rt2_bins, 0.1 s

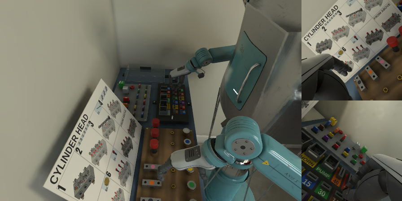R 313 -274 54, 10 -1 -100, 99 -10 10, 0, tips 15 39 124, 17 55 125, 7 45 63. L 306 274 147, -3 0 -100, -100 0 3, 96, tips 15 12 123, 21 -106 124, 4 -106 125. Base. Camera 374 547 647, 6 -76 -64, -100 -8 0

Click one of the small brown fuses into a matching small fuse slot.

0 128 128 126 128 128 128 255 128 128 128 128 128 128 128 128 128 128 128 128 128 128 128 0 128 128 128 128 128 128 128 128 128 128 128 128
